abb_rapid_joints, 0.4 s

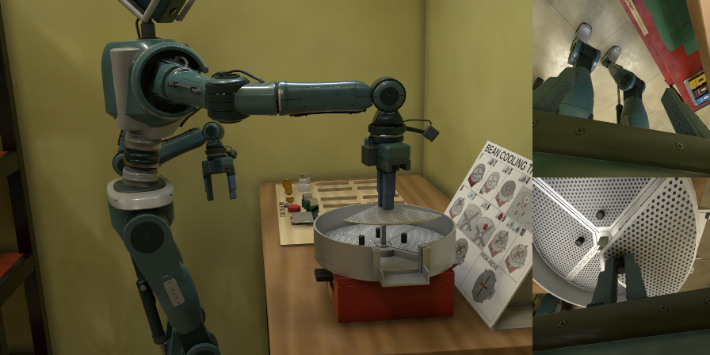R joints 69 81 -68 60 -94 91 -18, 387 -659 213, -2 0 -100, -6 -100 0, 11. L joints -22 14 -12 135 22 -105 50, 227 156 37, 0 -24 -97, 44 -87 22, 110. Torso joints 485. Base. Camera -139 -1669 549, 27 93 -24, 96 -28 -5
T_ROB_R: MoveAbsJ [69.3,80.5,-67.8,60.0,-93.9,90.8,-17.9], vmax, fine, tool0;
T_ROB_R: g_MoveTo 11.0;
T_ROB_L: MoveAbsJ [-22.1,14.1,-12.2,135.3,22.1,-105.0,49.9], vmax, fine, tool0;
T_ROB_L: g_MoveTo 110.0;
Set_torso [485.1];
Set_base [0.0,0.0,0.0];

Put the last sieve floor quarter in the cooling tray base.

T_ROB_R: MoveAbsJ [67.1,79.8,-68.5,57.2,-93.3,87.4,-18.9], vmax, fine, tool0;
T_ROB_R: g_MoveTo 0.0;
Set_base [0.0,0.1,0.0];
